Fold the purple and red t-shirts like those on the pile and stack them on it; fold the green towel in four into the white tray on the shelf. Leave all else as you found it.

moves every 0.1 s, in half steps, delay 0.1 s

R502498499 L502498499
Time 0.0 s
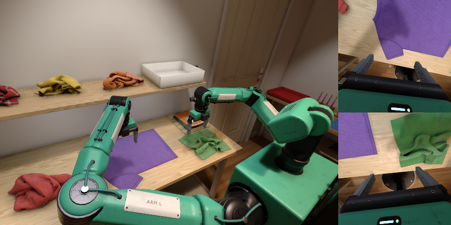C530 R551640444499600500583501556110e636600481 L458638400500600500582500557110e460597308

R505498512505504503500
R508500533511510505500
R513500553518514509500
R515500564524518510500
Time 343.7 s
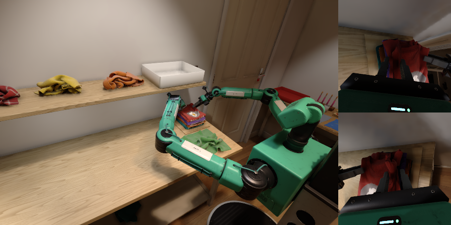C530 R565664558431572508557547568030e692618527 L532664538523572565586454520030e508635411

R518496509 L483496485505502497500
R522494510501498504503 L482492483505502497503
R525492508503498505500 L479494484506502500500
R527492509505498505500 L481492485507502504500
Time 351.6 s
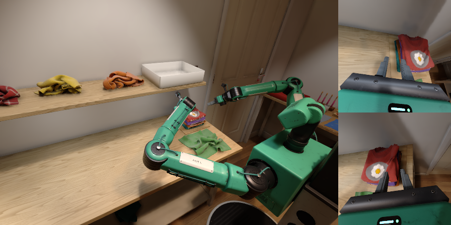C530 R588644536439565545571520568032e714592515 L529645500489565575593480532032e498625375

B499500500
B492505501
B481514502
B468522502
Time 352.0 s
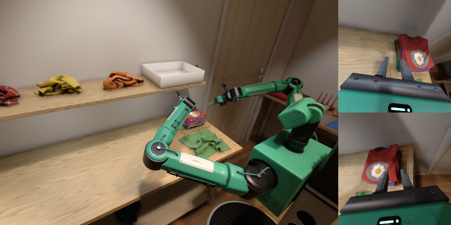C530 R588645536439565544571520568032e714592514 L529645499489566575593480532032e499625374

B459528503
B456530504
B460527504
B469521503
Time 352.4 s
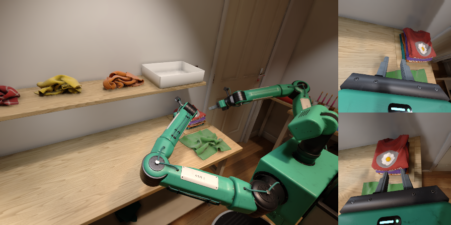C530 R587644515438565544570520569032e713592495 L527644478488565575592480532032e498625354

B482512501
hold
hold
hold
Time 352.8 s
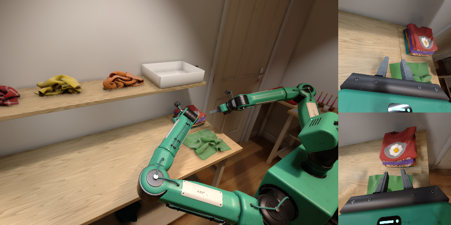C530 R586644504438565544570520569032e712592485 L526645467488565575592480533032e498625343

hold
hold
hold
hold
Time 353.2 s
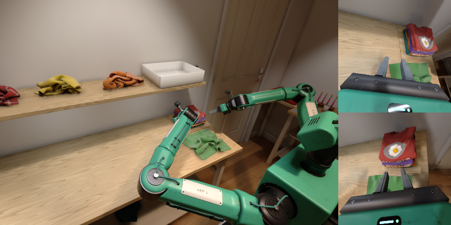C530 R586644505438565544570520569032e712592485 L527645468488565575592480533032e498625343

R515508483497504495500 L521508489494496500500
R528518464495508488500 L543520476487492501500
R538528448494510484500 L562528466483490502500
R542534441492510482500 L568534461481488501500
